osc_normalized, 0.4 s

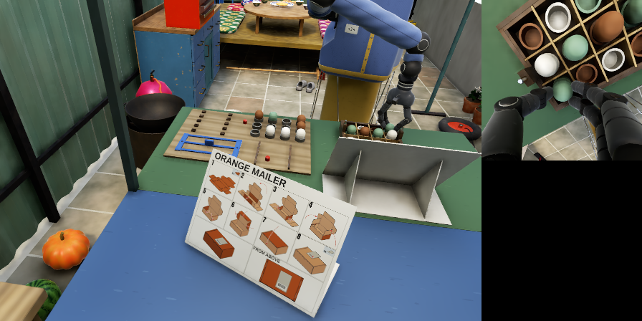R 505 251 893, 0 0 -100, -35 -94 0, 28, tips 0 -26 177, 15 26 179, -15 24 178. Base. Camera 1977 146 1604, -75 -32 -59, -42 91 3

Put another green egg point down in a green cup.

[-0.004, -0.002, -0.004, 0.000, 0.000, 0.000, 0.82, 0.000, -0.047, 0.019, 0.000, 0.044, 0.016, 0.000, 0.026, 0.010, 0.000, 0.000, 0.000]
